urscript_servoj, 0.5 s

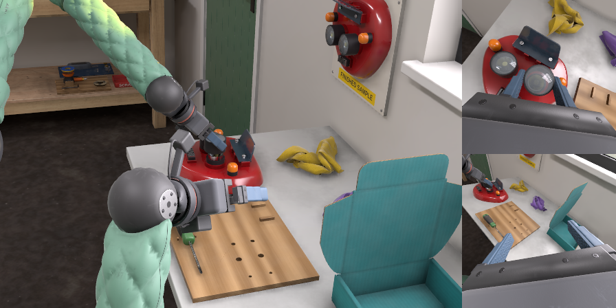R joints 58 23 -26 128 -113 84 -12, 653 8 1091, 44 79 -43, 87 -26 42, 110. L joints 12 124 -28 136 53 -53 -81, 550 607 887, 54 41 -74, 61 -79 0, 55. Torso joints 463. Camera 741 -809 1608, -9 88 -47, 99 12 4
servoj([1.0046, 0.4057, -0.4620, 2.2424, -1.9687, 1.4656, -0.2124]) # right
rq_move(0) # right
servoj([0.2139, 2.1593, -0.4882, 2.3815, 0.9329, -0.9165, -1.4208]) # left
rq_move(126) # left
set_torso([0.463])

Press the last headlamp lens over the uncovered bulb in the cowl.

servoj([0.2054, 2.1460, -0.4937, 2.3781, 0.9116, -0.9188, -1.4120]) # left
rq_move(150) # left
